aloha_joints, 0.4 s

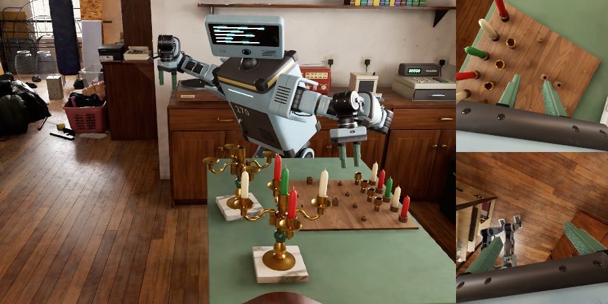R joints 157 84 -91 128 -63 115 -130, 320 -388 234, 0 0 -100, 0 -100 0, 110. L joints -42 61 96 118 73 -105 -118, 248 661 152, 14 33 -93, 94 -35 1, 39. Torso joints 369. Base. Camera 1362 1376 702, -58 -72 -38, -78 63 1
[-0.725, 1.062, 1.682, 2.061, 1.272, -1.828, -2.064, 0.36, 2.742, 1.460, -1.589, 2.225, -1.100, 2.008, -2.269, 1.00, 0.369, 0.000, 0.000, 0.000]

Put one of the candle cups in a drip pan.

[-0.740, 0.855, 1.598, 2.079, 1.098, -1.674, -2.102, 0.36, 2.746, 1.456, -1.586, 2.221, -1.096, 2.013, -2.268, 1.00, 0.366, 0.000, 0.000, 0.000]
